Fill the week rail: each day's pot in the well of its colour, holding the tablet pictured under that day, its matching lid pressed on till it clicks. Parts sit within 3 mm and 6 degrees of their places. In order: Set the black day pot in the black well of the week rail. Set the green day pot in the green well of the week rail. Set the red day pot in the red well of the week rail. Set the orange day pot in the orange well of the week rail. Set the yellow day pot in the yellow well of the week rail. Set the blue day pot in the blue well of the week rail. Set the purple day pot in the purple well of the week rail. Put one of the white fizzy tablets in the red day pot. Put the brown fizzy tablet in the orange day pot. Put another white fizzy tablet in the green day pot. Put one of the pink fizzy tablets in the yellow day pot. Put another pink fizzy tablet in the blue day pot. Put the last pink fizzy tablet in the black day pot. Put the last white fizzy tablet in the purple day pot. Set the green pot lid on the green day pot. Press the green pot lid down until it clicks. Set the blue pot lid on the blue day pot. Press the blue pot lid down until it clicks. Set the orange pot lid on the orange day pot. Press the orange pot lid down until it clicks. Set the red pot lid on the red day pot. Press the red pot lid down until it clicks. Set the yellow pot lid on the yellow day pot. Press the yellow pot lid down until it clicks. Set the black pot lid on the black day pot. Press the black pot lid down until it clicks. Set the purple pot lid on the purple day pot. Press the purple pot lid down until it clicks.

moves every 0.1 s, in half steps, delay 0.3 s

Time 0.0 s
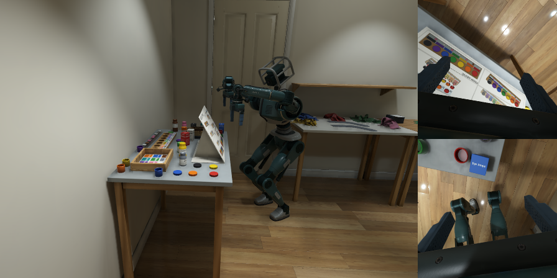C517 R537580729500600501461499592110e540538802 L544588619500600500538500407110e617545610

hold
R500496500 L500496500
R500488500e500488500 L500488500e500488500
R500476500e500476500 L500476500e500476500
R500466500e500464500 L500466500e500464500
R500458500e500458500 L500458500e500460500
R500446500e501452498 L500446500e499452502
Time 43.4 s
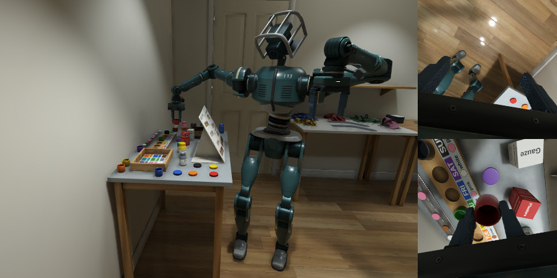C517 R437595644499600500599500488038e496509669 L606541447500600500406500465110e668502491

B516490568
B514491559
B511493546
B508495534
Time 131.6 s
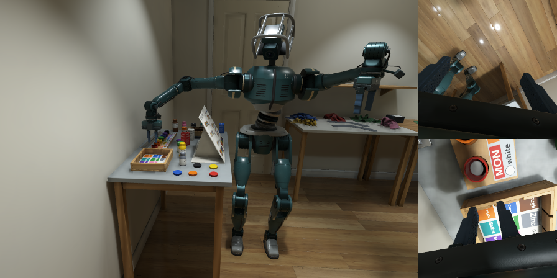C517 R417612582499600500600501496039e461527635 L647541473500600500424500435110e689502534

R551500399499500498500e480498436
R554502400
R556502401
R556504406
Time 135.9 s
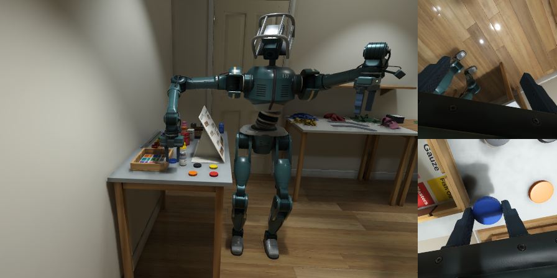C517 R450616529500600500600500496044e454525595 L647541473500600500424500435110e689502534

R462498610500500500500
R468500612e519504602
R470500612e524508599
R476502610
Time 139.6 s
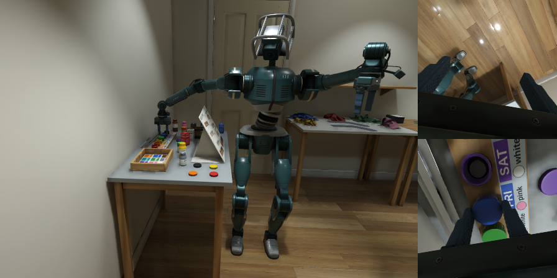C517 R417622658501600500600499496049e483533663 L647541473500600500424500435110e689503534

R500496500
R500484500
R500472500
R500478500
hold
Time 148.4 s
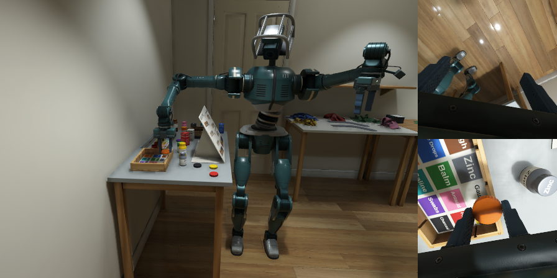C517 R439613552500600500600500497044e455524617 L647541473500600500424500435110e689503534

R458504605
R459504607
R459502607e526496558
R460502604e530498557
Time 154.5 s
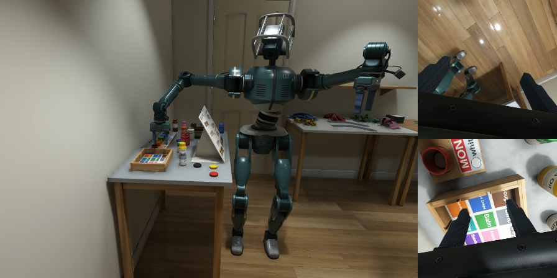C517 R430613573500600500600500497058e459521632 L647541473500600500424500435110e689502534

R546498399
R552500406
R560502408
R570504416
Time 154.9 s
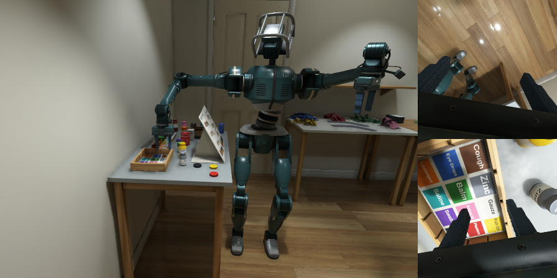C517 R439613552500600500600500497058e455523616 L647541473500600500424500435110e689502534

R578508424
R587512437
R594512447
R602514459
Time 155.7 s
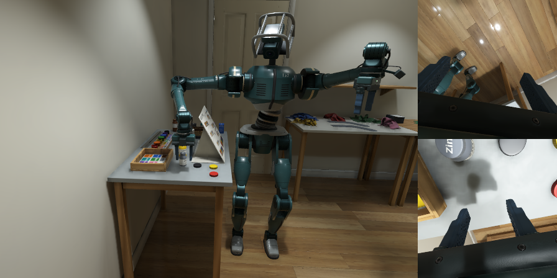C517 R474617525499600500600501497058e455527589 L647541473500600500424500435110e689502534

R604518485
R593514486
R575512490
R544508494
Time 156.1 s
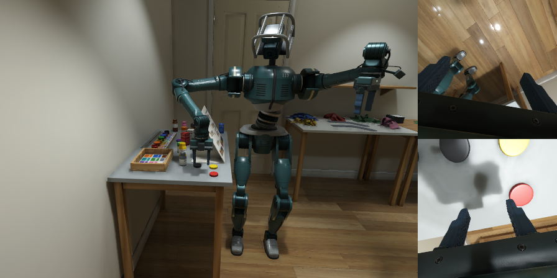C517 R496620521499600500600501497058e459530576 L647541473500600500424500435110e689502534

hold
hold
hold
Re502492495
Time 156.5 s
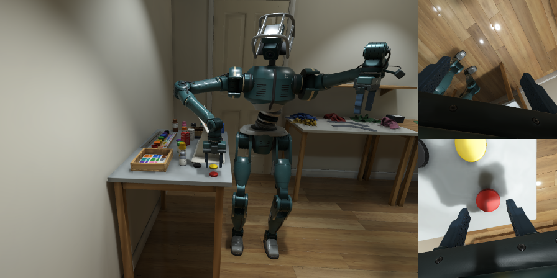C517 R506622520499600500600501496058e462532569 L647541473500600500424500435110e689502534

Re502478490
Re505474484
Re505470484
Re507472483
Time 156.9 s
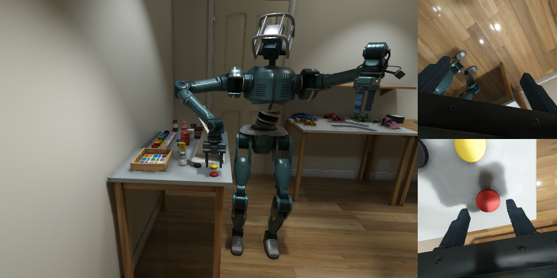C517 R506622520500600500600500497058e462530568 L647541473500600500424500435110e689502534

Re510470480
hold
hold
hold
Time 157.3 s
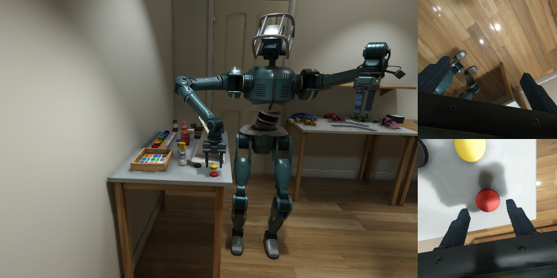C517 R506622520500600500600500497058e464524564 L647541473500600500424500435110e689502534

hold
R501516497
R500532496499500498500e502528499
R500540496e501538502
R499538498e503538501
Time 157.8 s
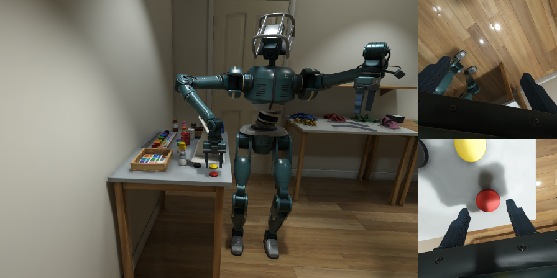C517 R506622520500600500600500497058e464524563 L647541473500600500424500435110e689502534

R500528500
R500520500500500500482
R500512500
hold
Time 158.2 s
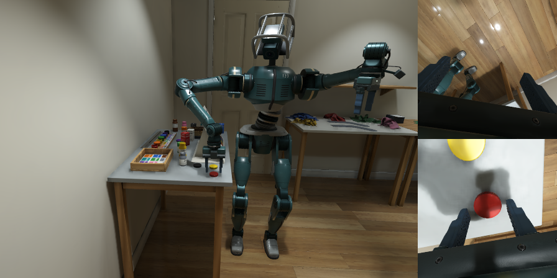C517 R506630519501600500600500497058e465531563 L647541473500600500424500435110e689502534

hold
hold
hold
R500500500500500500495
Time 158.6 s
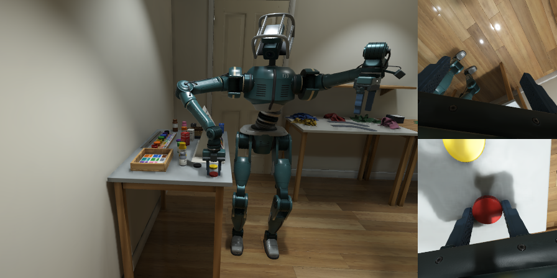C517 R506632519500600500600500497044e465532563 L647541473500600500424500435110e689502534

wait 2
R497466499
R487434502
R456430506
R422450514500500500500
R399468516
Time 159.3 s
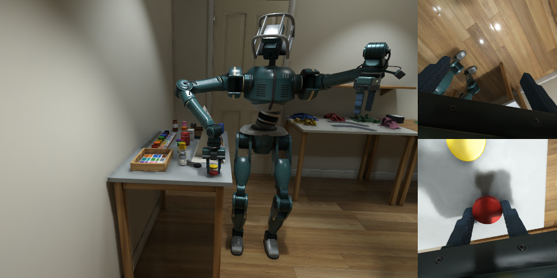C517 R505626519500600500600500497043e463529566 L647541473500600500424500435110e689502534

R391478518
R389484519
R387486520
R388486526
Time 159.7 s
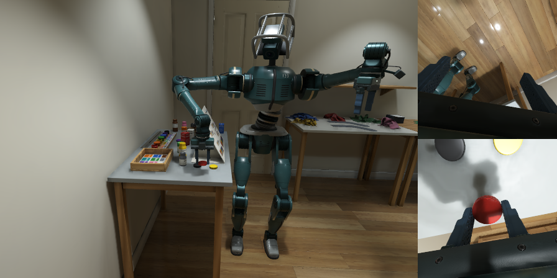C517 R487618522501600500600499497043e457526581 L647541473500600500424500435110e689502534

R393486532
R397490544499500503500
R400492556
R408494567
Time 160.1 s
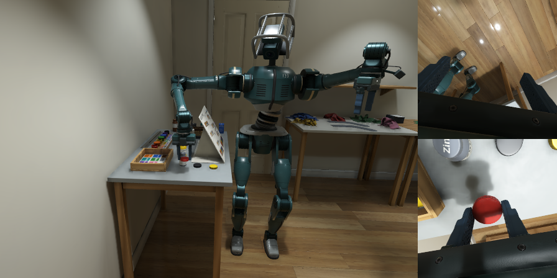C517 R464614528501600500600499496043e454525594 L647541473500600500424500435110e689502534

R417494576
R426498585e508504576
R433500591e512508579
R444502594e515508582
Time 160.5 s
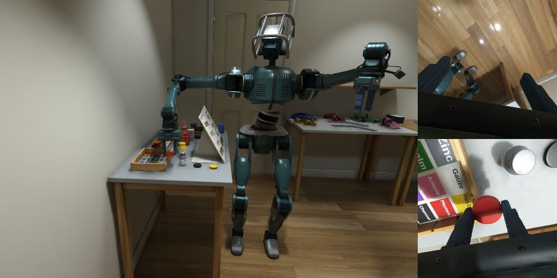C517 R444613541500600500600500496043e454525608 L647541473500600500424500435110e689502534

R447504602e520504582
R452504602e523504574
R453504603e525502568
R451504604e525504561
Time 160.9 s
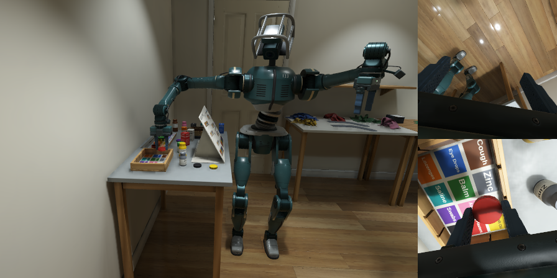C517 R432613561500600500600500497043e457526625 L647541473500600500424500435110e689503534

R450504602
R451504600
R455506594
R465520575
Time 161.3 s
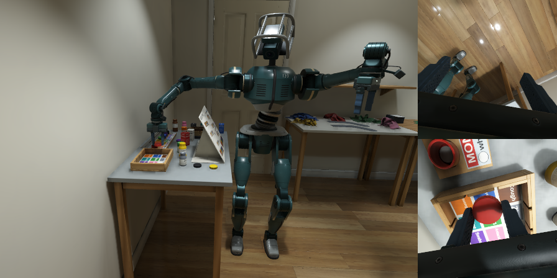C517 R422614583501600500600499497043e462527638 L647541473500600500424500435110e689502534

R477530549e506512508
R489528523e504514503
R495518507
hold
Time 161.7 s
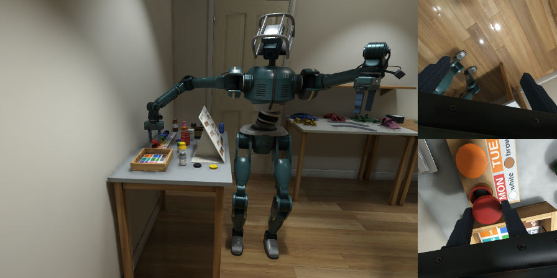C517 R415617599501600500600499497043e465528642 L647541473500600500424500435110e689502534

R499502498
hold
hold
R499502498
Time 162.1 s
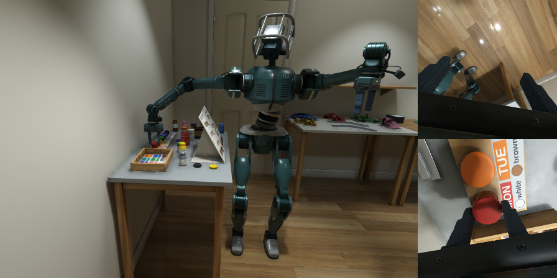C517 R414620600501600500600499496043e464529642 L647541473500600500424500435110e689502534

R499504498
R499508498
R499510498
R500510500
R500506500498500501510
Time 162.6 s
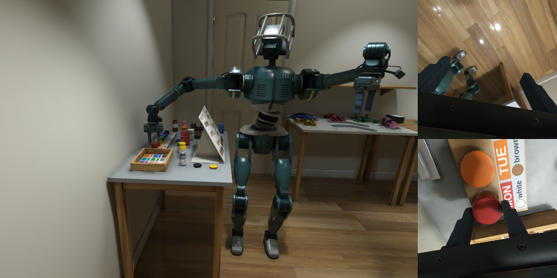C517 R414621600501600500600499496043e464529641 L647541473500600500424500435110e689502534

R500504500498500501507
hold
hold
R500496500
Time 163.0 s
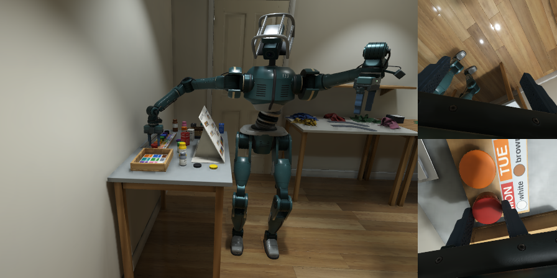C517 R414622600500600499600500496050e464530641 L647541473500600500424500435110e689502534

R499484503
R500474504
R501480502
R500492500
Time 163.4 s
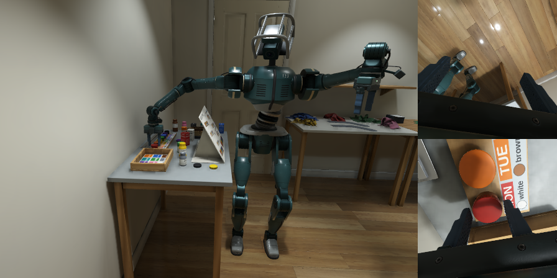C517 R414621600500600500600500497050e464529642 L647541473500600500424500435110e689502534

hold
R500500500500500500476
hold
hold
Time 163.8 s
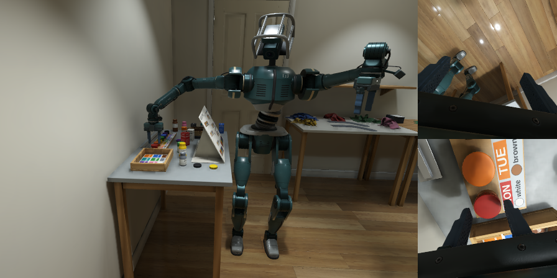C517 R414618600500600500600500497050e465528642 L647541473500600500424500435110e689502534

hold
hold
hold
hold
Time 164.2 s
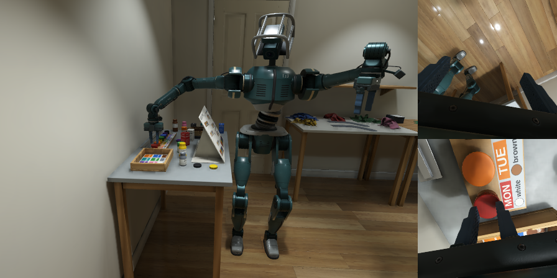C517 R414618600500600499600500497026e465528643 L647541473500600500424500435110e689502534

hold
R499508498
R499518498
R500524500
R500522500
R500524500e496510491
R500530500e496516491
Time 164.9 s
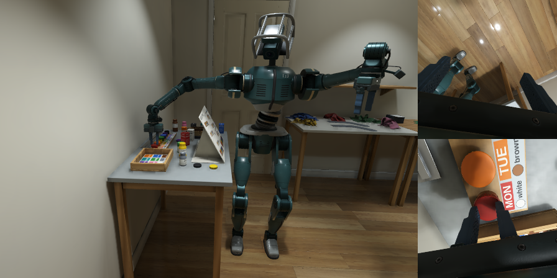C517 R414621600500600500600500496026e464529641 L647541473500600500424500435110e689502534

hold
hold
hold
hold
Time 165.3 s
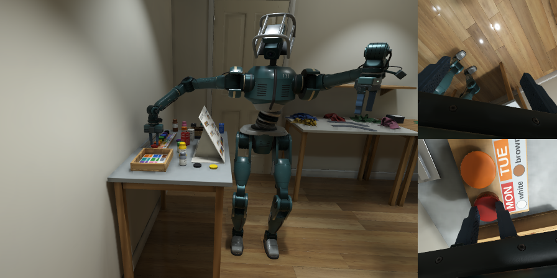C517 R414621600500600500600500496026e464530641 L648541473500600500424500435110e689502534

R503498496
R507468488502498499531
R520454459505496502500e497480499
R535456431510492502500e487480478
R544476412514490502500e474488451
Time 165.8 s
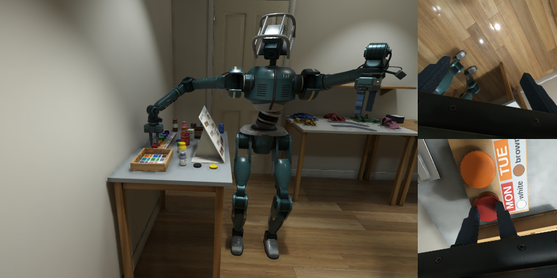C517 R414620599500600500600500497026e464528642 L647541473500600500424500435110e689503534

R545492406516490501500e467490434
R547498406516490501500e470496426
R549496405516490501500e471498418
R548494403516490501500
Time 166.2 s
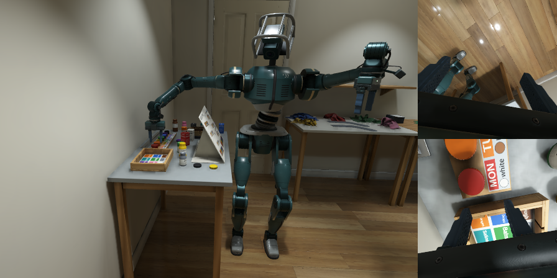C517 R421613585499600508600501502057e460525633 L648541473500600500424500435110e689503534

R547498406516490501500
R548496403516488501500
R552496406516488501500
R556498410516488501500e499500389
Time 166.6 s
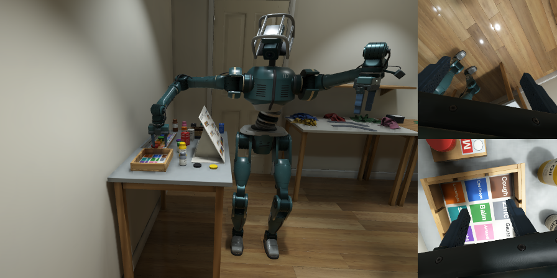C517 R431612565497598520600502510057e455525615 L647541473500600500424500435110e689503534

R561498416519488502500e510498388
R572498425514490502500e515498399
R585502436509494500500
R598504454504496500500
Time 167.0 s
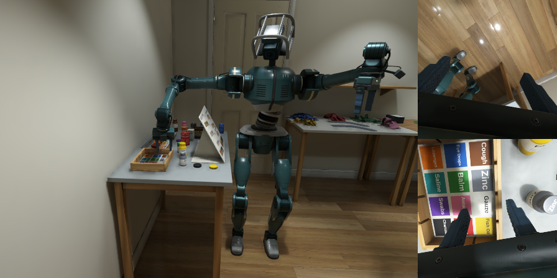C517 R442612545493595531598501518057e455525592 L647541473500600500424500435110e689502534

R603506474
R608510494
R607514510
R607518519
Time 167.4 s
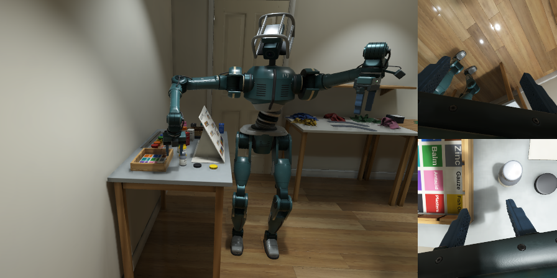C517 R460612533491593537597500523057e458526578 L647541473500600500424500435110e689502534

R607520523e511504472
R604522527e515504466
R602524530
R588524530
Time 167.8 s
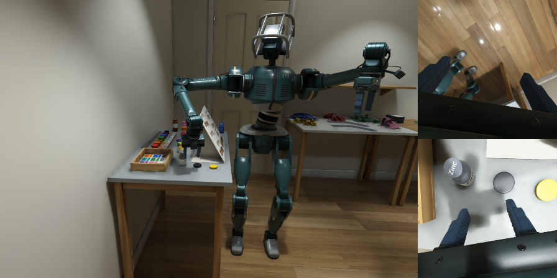C517 R483615535491593536597501523057e460527573 L647541473500600500424500435110e689502534

R570522526
R543514515
hold
hold
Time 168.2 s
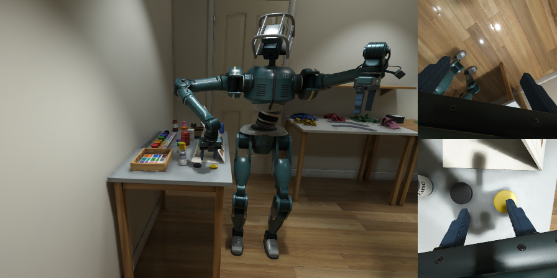C517 R502620541491593536597501523057e463530566 L647541473500600500424500435110e689502534

hold
R500516500502502499500
R500532500
R498540501
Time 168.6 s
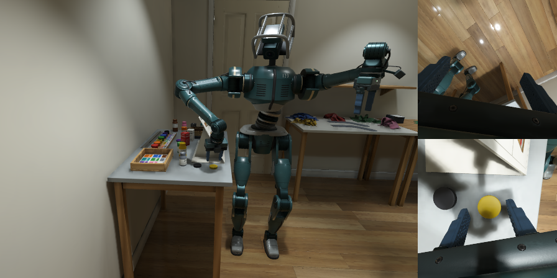C517 R506621542491593536597501523057e464531566 L647541473500600500424500435110e689502534

R498538501
R500530500
R500518500500500500482
R500510500
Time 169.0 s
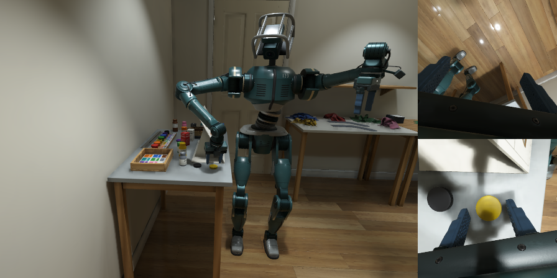C517 R506627542492593537598500522057e465534564 L647541473500600500424500435110e689502534

R500506500
hold
hold
R500468500499500498494
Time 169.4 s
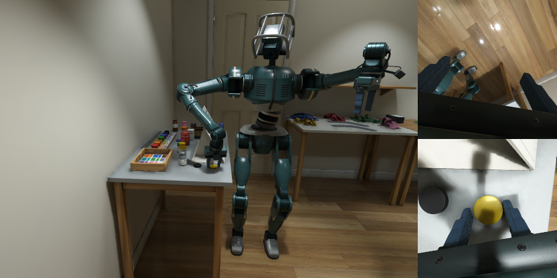C517 R506631542492592537598500522044e466535563 L647541473500600500424500435110e689502534

R494434496
R467422487
R436432478501498502500e477462536
R411452468e481470534
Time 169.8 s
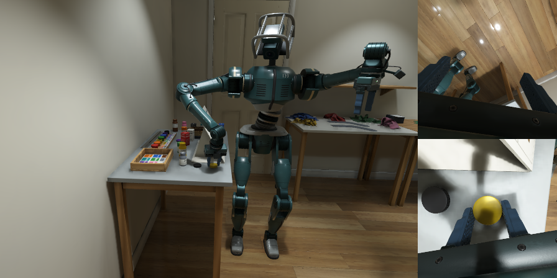C517 R505625542492593536598499522044e464532565 L647541473500600500424500435110e689502534

R398472465e485482529
R390486471e487490529
R386488476
R387492482498500501500
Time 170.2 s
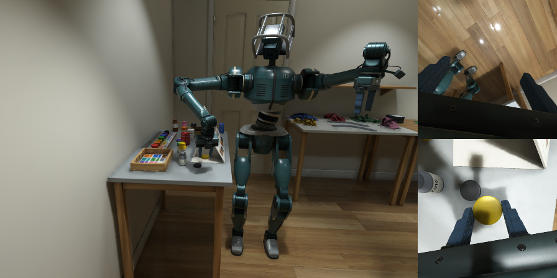C517 R489614536492593537597500523043e460527573 L647541473500600500424500435110e689502534

R386494491
R386496509
R394496530
R407498557501502502500
